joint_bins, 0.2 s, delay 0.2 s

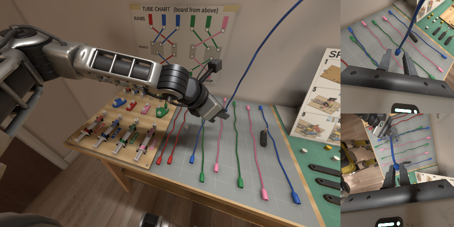R joints 145 40 -110 75 -42 103 -40, 420 -204 386, 5 30 -95, 99 -17 0, 12. L joints 99 28 -101 116 -122 38 47, 439 -76 119, 40 -67 -62, -86 -51 -1, 30. Torso joints 301. Base. Head 13 43. Camera 121 18 380, 71 16 -68, 22 -98 0

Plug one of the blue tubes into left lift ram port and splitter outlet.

128 128 128 128 128 128 128 0 128 128 128 128 128 128 128 69 128 128 128 128 128 128
